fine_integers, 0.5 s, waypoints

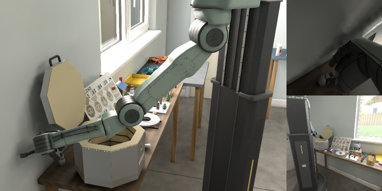R 601 -346 72, -28 -29 -91, -27 -89 37, 30, tips 19 32 149, 31 81 150, 8 80 150, -13 49 80. Base. Camera 834 891 846, -44 -81 -38, -88 47 1
60128,-34558,7246,27392,-4612,-3254,2971,1925,3167,14867,3113,8066,14996,761,8031,14967,-1334,4854,7970,0,0,0

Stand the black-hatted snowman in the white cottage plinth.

58856,-36032,5748,28071,-5640,-2141,2969,1879,3138,14867,3051,8098,15048,761,8026,14970,-1332,4854,7980,-26,0,-1
